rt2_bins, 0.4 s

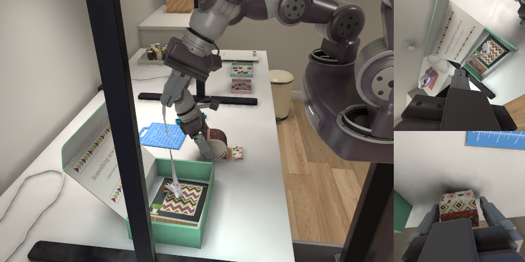R 411 -87 776, -45 -6 -89, 13 -99 0, 94. L 475 156 1059, 48 16 -86, -81 -29 -50, 2. Camera 318 764 1362, 13 -84 -53, -99 -14 -2

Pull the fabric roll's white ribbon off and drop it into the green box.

0 118 126 166 133 85 127 0 128 128 50 138 153 105 255
